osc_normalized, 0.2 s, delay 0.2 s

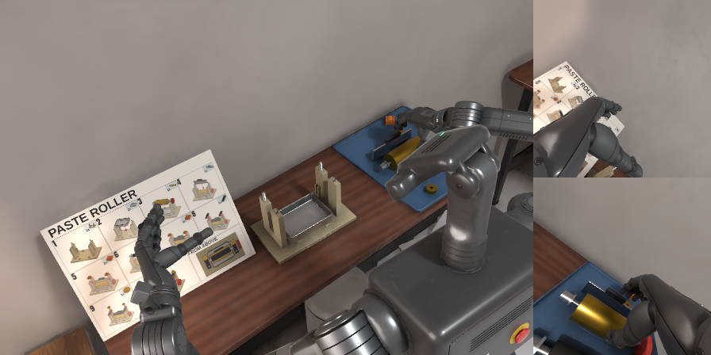R 506 -354 85, 30 2 -95, 95 6 30, 70, tips 15 4 125, 21 89 126, 4 89 125, -13 90 122, -27 92 108. L 354 365 361, 47 -88 6, -88 -47 -3, 96, tips 15 12 123, 21 -106 124, 4 -106 125, -13 -107 122, -28 -104 102. Base. Camera -253 456 1002, 66 -30 -69, -51 -85 -11

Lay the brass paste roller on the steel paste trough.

[0.002, 0.000, -0.088, 0.000, 0.000, 0.000, -0.46, 0.000, 0.000, 0.000, 0.000, 0.000, 0.000, 0.000, 0.000, 0.000, 0.000, 0.000, 0.000, 0.000, 0.000, 0.000, 0.000, 0.000, 0.000, 0.000, 0.000, 0.000, -1.00, 0.000, 0.000, 0.000, 0.000, 0.000, 0.000, 0.000, 0.000, 0.000, 0.000, 0.000, 0.000, 0.000, 0.000, 0.000, 0.000, 0.000, 0.000]
